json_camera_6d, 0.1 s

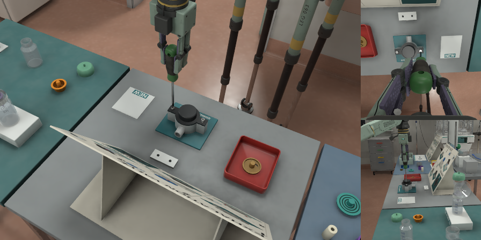R -18 -143 777, -2 65 76, -86 -40 31, 31. Camera 734, 2 -63 -77
{"arm": {"position": [-0.018, -0.143, 0.777], "rotation": [-0.512, 0.648, -0.564, -0.859, -0.404, 0.315], "gripper": 0.031}}

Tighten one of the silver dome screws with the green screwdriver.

{"arm": {"position": [-0.018, -0.139, 0.783], "rotation": [-0.451, 0.675, -0.585, -0.892, -0.357, 0.276], "gripper": 0.021}}
